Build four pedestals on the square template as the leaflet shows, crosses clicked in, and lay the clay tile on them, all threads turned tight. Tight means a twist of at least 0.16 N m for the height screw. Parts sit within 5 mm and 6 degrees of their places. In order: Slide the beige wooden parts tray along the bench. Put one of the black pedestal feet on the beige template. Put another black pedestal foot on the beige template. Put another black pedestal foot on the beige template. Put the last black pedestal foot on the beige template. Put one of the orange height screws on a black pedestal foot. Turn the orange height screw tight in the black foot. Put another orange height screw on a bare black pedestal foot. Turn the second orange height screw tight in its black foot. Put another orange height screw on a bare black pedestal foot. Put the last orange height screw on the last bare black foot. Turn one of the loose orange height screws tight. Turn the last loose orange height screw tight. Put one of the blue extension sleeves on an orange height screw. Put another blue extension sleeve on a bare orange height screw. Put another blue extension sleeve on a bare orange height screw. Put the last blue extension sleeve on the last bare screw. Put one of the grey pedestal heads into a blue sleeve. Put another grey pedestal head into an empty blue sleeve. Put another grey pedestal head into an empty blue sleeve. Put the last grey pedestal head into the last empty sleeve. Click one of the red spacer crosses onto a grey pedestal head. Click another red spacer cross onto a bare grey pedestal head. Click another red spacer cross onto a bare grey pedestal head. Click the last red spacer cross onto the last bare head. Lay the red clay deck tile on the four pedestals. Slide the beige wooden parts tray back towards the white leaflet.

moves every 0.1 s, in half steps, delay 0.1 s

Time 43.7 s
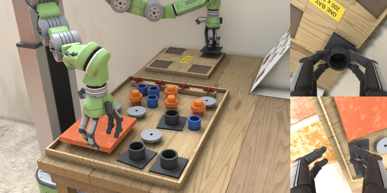C527 R460647473500600500569500573061t518461646i518538647m482538647r482462647e425596544 L580657701500600500490500599037t519526646i518473646m482474646r482527646e503608701

L496512502i502531488m502530488r502469488
Li502531488m502530488r502469488
Li502531487m502530488r502469488
Li502531487m502530488r502469488
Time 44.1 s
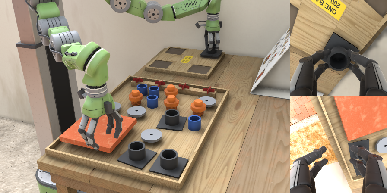C527 R460647473500600500569500572061t518461646i518538647m482538647r482462647e425596544 L580661700500600500490500599037t519526646i518473646m482474646r482527646e503610701

Li502531487m502530488r502469488
Li502531488m502530488r502469488
Li502531488m502530488r502469488
Li502531487m503530488r503469488
Li503531487m503530488r503469488
Li503531487m503530488r503469488
Li503531487m503530488r503469488
Li503531487m503530488r503469488
L493498504i503531488m503530488r503469488
L490496503i503531488m503530488r503469488
Li503531487m503530488r503469488
